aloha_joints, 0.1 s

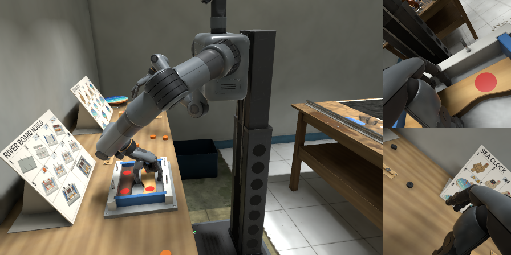R joints 1 -8 35 141 14 -106 -29, 373 -403 196, 0 0 -100, 100 0 0, 96, tips 17 -13 122, 29 106 123, 6 107 125, -18 107 121. L joints 63 61 -100 89 -65 75 42, 366 203 33, -1 0 -100, 98 21 -1, 41, tips 17 -7 124, 27 -84 125, 6 -44 71, -13 -40 64. Torso joints 723. Base. Camera 327 1125 590, -13 -92 -36, -99 15 -2
[1.107, 1.058, -1.744, 1.554, -1.141, 1.303, 0.725, 0.42, 0.017, -0.007, 0.124, 0.027, -0.084, 0.125, 0.006, -0.044, 0.071, -0.013, -0.040, 0.064, 0.026, -0.144, 0.609, 2.463, 0.246, -1.858, -0.504, 1.00, 0.017, -0.013, 0.122, 0.029, 0.106, 0.123, 0.006, 0.107, 0.125, -0.018, 0.107, 0.121, 0.723, 0.000, 0.000, 0.000]

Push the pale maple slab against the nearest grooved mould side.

[1.102, 1.011, -1.744, 1.469, -1.081, 1.396, 0.689, 0.40, 0.016, -0.009, 0.124, 0.027, -0.085, 0.125, 0.006, -0.044, 0.074, -0.013, -0.040, 0.066, 0.026, -0.143, 0.608, 2.462, 0.246, -1.858, -0.503, 1.00, 0.017, -0.013, 0.122, 0.029, 0.106, 0.124, 0.006, 0.107, 0.125, -0.018, 0.107, 0.121, 0.723, 0.000, 0.000, 0.000]
